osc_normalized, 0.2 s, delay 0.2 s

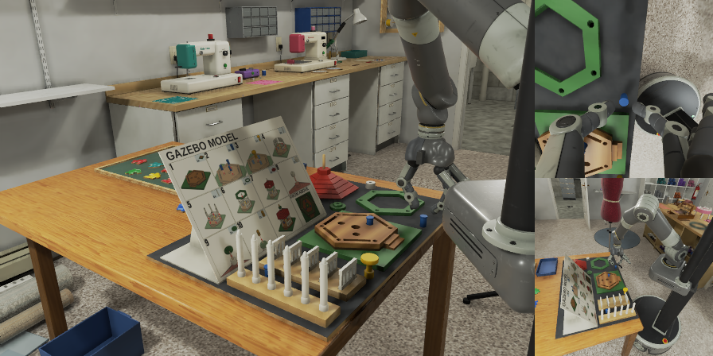R 491 80 73, 0 0 -100, -63 -77 0, 28, tips 0 -27 175, 30 124 157, 0 25 178, -30 125 157. Base. Camera -574 468 527, 94 1 -33, -1 -100 -4

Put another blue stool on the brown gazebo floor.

[0.001, -0.002, -0.053, 0.000, 0.000, 0.000, 0.62, 0.000, 0.000, 0.000, 0.000, 0.000, 0.000, 0.000, 0.000, 0.000, 0.000, 0.000, 0.000, 0.000, 0.000, 0.000]
